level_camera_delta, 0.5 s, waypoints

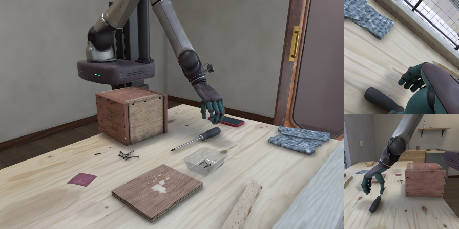R 150 342 961, -1 100 0, 68 0 -73, 51, tips 15 14 124, 21 80 125, 4 80 125, -12 81 122, -28 83 109. Camera 422, 0 32 95, 100 0 0

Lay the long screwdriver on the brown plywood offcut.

R500528500500500500499t500500500i500500500m500500500r500500500l500500500
